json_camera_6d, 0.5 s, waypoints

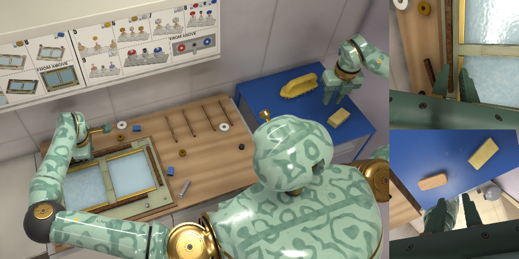R 443 -95 1164, -1 59 81, 99 -8 7, 28. L -342 75 1177, -2 40 92, 12 91 -40, 19. Base. Camera 1938, 1 -59 -81
{"right": {"position": [0.443, -0.095, 1.164], "rotation": [-0.105, -0.805, 0.584, 0.994, -0.079, 0.071], "gripper": 0.028}, "left": {"position": [-0.342, 0.075, 1.177], "rotation": [0.993, -0.098, 0.063, 0.115, 0.910, -0.398], "gripper": 0.019}, "base": [0.000, 0.000, 0.000]}

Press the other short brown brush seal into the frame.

{"right": {"position": [0.443, -0.095, 1.164], "rotation": [-0.105, -0.804, 0.585, 0.994, -0.079, 0.070], "gripper": 0.028}, "left": {"position": [-0.421, 0.058, 1.218], "rotation": [0.846, -0.436, 0.307, 0.512, 0.824, -0.242], "gripper": 0.019}, "base": [0.000, 0.000, 0.000]}
